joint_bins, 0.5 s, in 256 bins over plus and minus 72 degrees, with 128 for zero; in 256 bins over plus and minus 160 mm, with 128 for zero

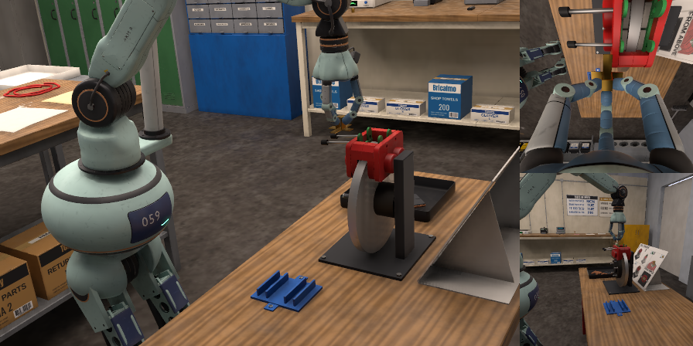R joints -19 27 81 -2 67 50, 521 174 352, 0 0 -100, 86 -50 0, 11, tips 0 -15 146, 14 9 146, -8 5 144. Torso joints 300. Base. Camera 1156 -986 749, -56 75 -36, 82 56 -10

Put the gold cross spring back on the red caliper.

121 147 97 127 140 135 0 128 128 128 129 127 128 128 128 128 128 128 128 128
